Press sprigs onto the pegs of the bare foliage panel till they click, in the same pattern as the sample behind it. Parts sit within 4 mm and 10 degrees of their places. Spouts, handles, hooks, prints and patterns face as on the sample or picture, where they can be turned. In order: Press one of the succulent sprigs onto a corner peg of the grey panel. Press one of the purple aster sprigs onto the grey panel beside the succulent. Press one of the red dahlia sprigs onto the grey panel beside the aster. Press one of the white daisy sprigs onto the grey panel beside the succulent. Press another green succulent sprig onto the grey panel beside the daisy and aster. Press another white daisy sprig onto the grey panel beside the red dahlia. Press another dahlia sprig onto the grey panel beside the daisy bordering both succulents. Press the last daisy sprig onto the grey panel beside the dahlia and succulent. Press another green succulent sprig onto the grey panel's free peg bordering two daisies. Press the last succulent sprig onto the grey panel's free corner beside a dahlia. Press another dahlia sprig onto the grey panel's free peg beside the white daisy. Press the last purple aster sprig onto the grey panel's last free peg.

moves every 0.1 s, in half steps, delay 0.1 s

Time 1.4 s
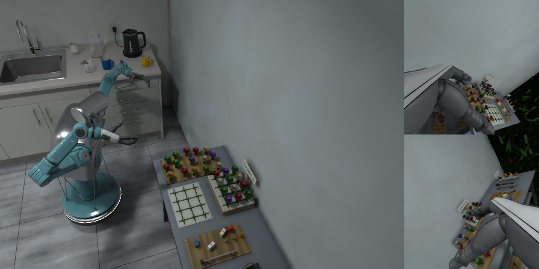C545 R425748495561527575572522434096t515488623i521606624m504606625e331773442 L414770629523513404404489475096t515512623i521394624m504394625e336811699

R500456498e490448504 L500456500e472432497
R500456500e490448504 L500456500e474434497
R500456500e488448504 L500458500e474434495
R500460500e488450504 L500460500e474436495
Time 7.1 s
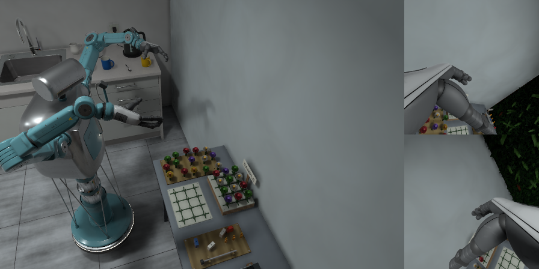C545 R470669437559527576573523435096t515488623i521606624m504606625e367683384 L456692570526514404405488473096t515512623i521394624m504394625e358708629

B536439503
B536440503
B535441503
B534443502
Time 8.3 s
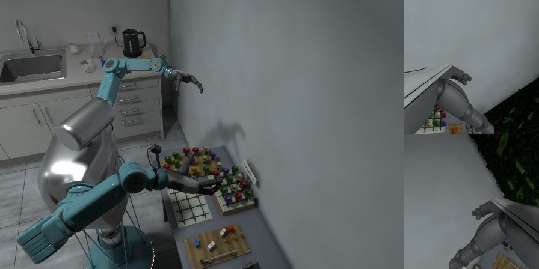C545 R519669373557527577574523437096t515488623i521606624m504606625e416683320 L502692506528514405405488471096t515512623i521394624m504394625e401708564

B514477501
B511482501
B507488501
B504493501
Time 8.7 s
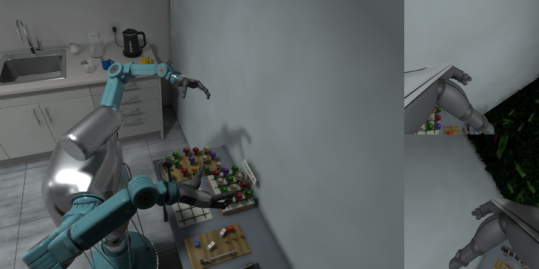C545 R526669365557527578574523437096t515488623i521606624m504606625e423683312 L509692498528514405405488470096t515512623i521394624m504394625e407708556

hold
hold
hold
hold
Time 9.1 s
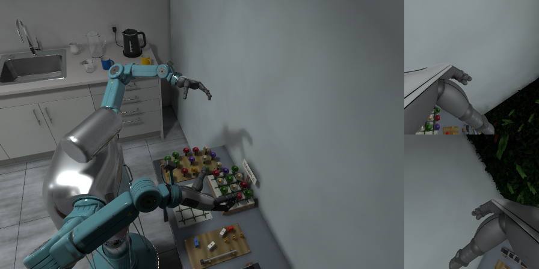C545 R527669364557527578574523437096t515488623i521606624m504606625e423683311 L509692497528514405405488470096t515512623i521394624m504394625e407708556

hold
hold
L500504506502500500500
L499516520508498496500
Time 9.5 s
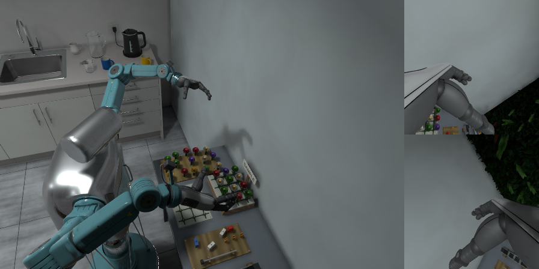C545 R527669364557527578574523437096t515488623i521606624m504606625e423683311 L509692497528514405405488470096t515512623i521394624m504394625e407708556

L501534540518496493500
L500554560526494491500
L499576576536492491500
L499600584544492492500e481566515
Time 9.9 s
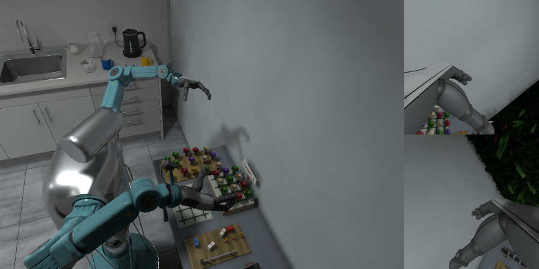C545 R527669364557527578574523437096t515488623i521606624m504606625e423683311 L510701507533526409406498466096t515512623i521394624m504394625e404718559

L501624588552496494500e485578513
L503646582558500498500
L507664568562504500500e506600502
L512676550566512504500e518606497
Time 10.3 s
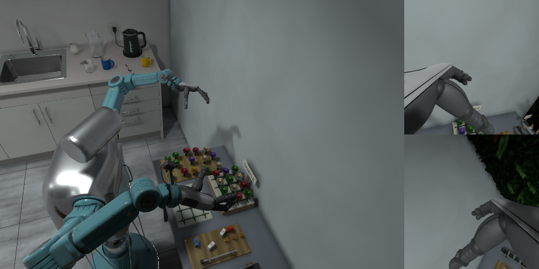C545 R527669364557527578575523437096t515488623i521606624m504606625e423683311 L510731526536558427407516467096t515512623i521394624m504394625e403737561

L517680527570520509500e536606487
L524674501570528509500e551600478
L531658479570534509500e561592470
L535636461570538509500e571580463
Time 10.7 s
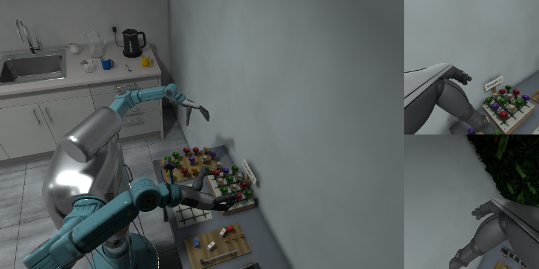C545 R527669364557527578574523437096t515488623i521606624m504606625e423683311 L514770531523588459403522493096t515512623i521394624m504394625e413759557

L538610449570540507500e576568457
L540584443566540502500e574554455
L538560441558538500500e570542455
L534538445550532500500e562530456
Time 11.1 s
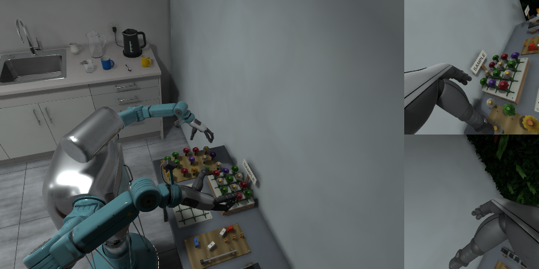C545 R527669364557527578574523437096t515488623i521606624m504606625e423683311 L522793522514599502406512532096t515512623i521394624m504394625e429772547

L530522453542526500500e551518462
L523510465532522497500e539512471
L515504477520514499500
L506502490510506498500
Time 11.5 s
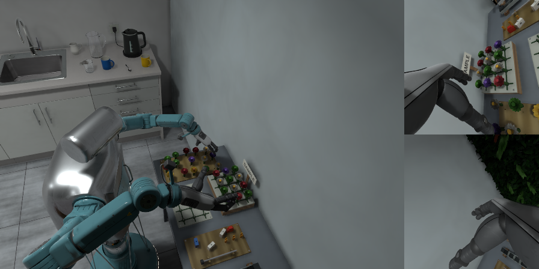C545 R527669364557527578574523437096t515488623i521606624m504606625e423683311 L528797513517595527414501551096t515512623i521394624m504394625e438775540

L502500498
L500500500500500500500
hold
hold
R490522506496494496500 L500522500t500495501i500505501m500506500
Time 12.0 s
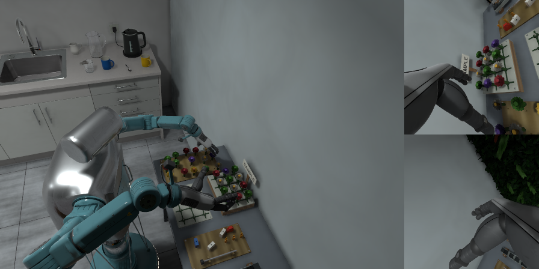C545 R527669364557527578574523437096t515488623i521606624m504606625e423683311 L528797513518594529415500552096t515512623i521394624m504394625e439775540

R480546511490486492500 L500544500t500489501i500511501m500511500
R472566513486480487500 L498562500t500489501i500512501m500512500
R467576515483474485500 L500568500t500487500i500512500m500512500
R467578519481472485500 L500560500t500488500i500511500m500512500
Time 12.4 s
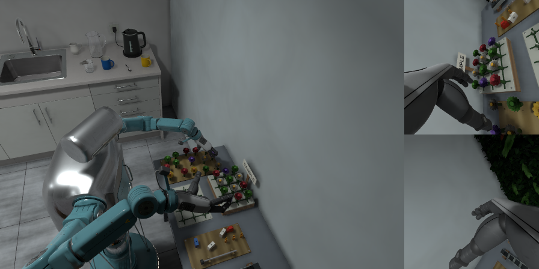C545 R522680367550529581582513445096t515488623i521606624m504606625e421694303 L528807513518594529415500552081t515501624i521406626m504405625e436779539

R471570519481474485500 L500540500t500488500i500511500m500512500
R482542511488482490500 L498520500t500491500i500505500m500504500
R494514504 Lt500499500i500501500m500501500
L500500500t500497500i500503500m500502500
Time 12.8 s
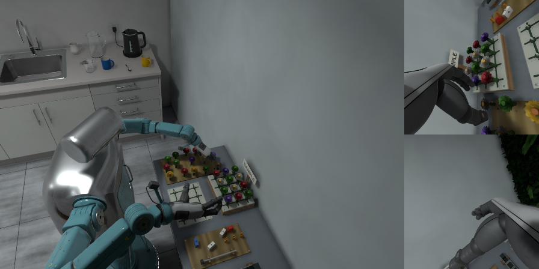C545 R516692370540534585591499458096t515488623i521606624m504606625e422704297 L528814513518594529415500552057t515489624i521417626m504416625e434781538

Lt501486499i500510499m500507499
R498504502498498500500 L502504500t500498500i500502500m500501500
R490528508490490494500 L504520502t500502500i500498500m500501500
R481552513482480487500 L506540506t499507500m500498500
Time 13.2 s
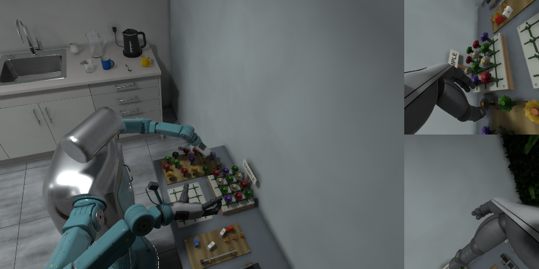C545 R516693370539535585591498459096t515488623i521606624m504606625e423706296 L528815513518594529415500552047t516482624i521422625m504419625e434781538

R479564517481472483500 L508554508i500498500
R479564517481470483500 L508560508
R481562517481472483500 L508562508
R483560517479472483500 L506562506
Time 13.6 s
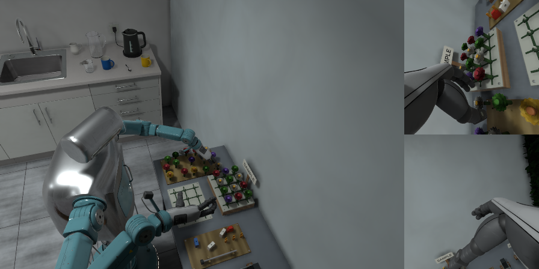C545 R511707374527544586596482479096t515488623i521606624m504606625e428724292 L530827515518594529415500552055t515488624i521418625m504418625e434784535

R485558517479470483500 L504562504
R487560516481470485500 L502558504t500496500i500503500m500502500
R489560518481472483500 L500550500t500494500i500505500m500505500
R491560518479472483500 L500540500i500505500
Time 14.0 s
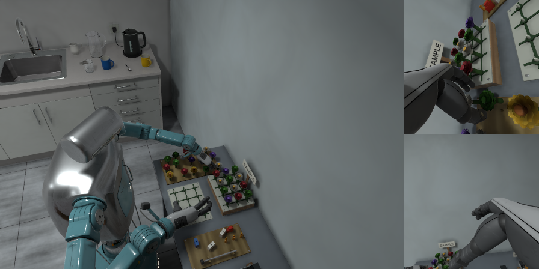C545 R508720377514554583595469504096t515488623i521606624m504606625e432739292 L531840516518594529415500552052t515487624i521420625m504419625e433788532

R495558518479472483500 L500522500t500496500i500505500m500505500
R497552518481474485500e522534509 L500508500t500496500i500505500m500504500
R500532512488482490500 Li500505500m500504500
R500512504 Lt500501500i500502500m500504500
